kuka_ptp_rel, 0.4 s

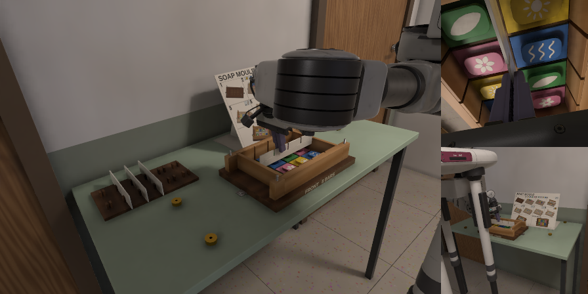R joints -92 100 92 137 74 71 -130, 542 79 90, 0 -25 -97, 100 -2 0, 2. Torso joints 638. Base. Camera 77 634 445, 73 -53 -44, -61 -79 -7

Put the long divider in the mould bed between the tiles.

PTP_REL {A1 0.27, A2 -0.49, A3 1.60, A4 0.02, A5 1.50, A6 -0.77, A7 -0.13}
GRIP(0.0)
